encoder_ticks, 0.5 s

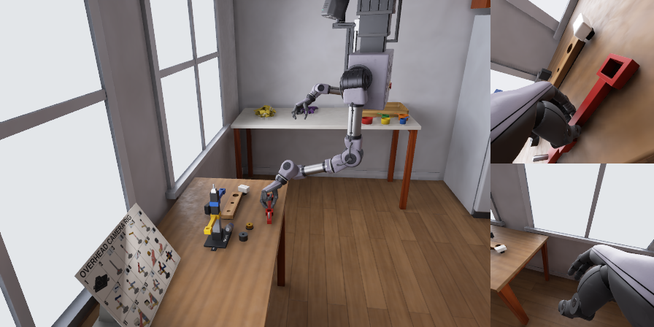R joints -5 56 116 74 -58 18, 460 -352 299, -8 46 -88, 99 17 0, 48, tips 15 16 124, 23 78 126, 5 79 125, -11 40 66, -27 38 59. L joints -7 1 78 -44 -48 35, 395 373 18, -15 40 -90, -94 -34 0, 9, tips 15 -36 123, 22 -60 125, 5 -60 124, -11 -40 63, -27 -38 56. Torso joints 654. Base. Camera -196 1803 897, 42 -83 -38, -90 -43 -5
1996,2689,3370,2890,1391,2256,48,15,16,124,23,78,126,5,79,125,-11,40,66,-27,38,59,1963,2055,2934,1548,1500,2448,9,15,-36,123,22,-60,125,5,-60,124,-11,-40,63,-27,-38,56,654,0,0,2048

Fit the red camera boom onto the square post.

1997,2689,3370,2889,1391,2255,48,15,15,124,24,78,126,5,79,125,-11,40,66,-27,38,59,1952,2053,3004,1579,1456,2397,0,20,-73,103,20,-38,115,5,-41,114,-11,-41,58,-27,-39,53,654,0,0,2048
